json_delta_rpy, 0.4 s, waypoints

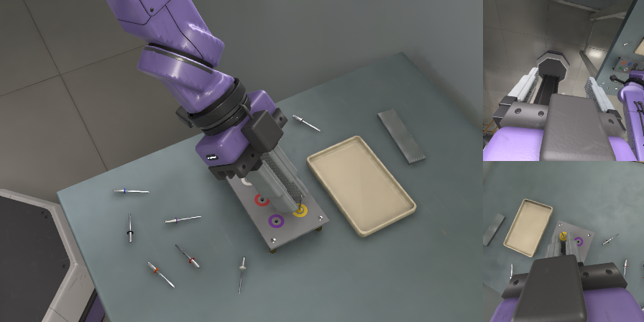R 479 -491 892, 34 -59 -73, -87 -50 0, 14. L 504 -80 1157, 0 0 -100, 0 -100 0, 94. Camera 247 -810 1499, 27 52 -81, 88 -47 0

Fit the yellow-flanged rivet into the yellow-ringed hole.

{"right": {"position": {"x": -1.9, "y": 7.0, "z": 30.0}, "rotation": {"roll": 0.5, "pitch": 0.0, "yaw": 0.0}, "grip": 0.31}, "left": {"position": {"x": 0.2, "y": 0.2, "z": 0.0}}}
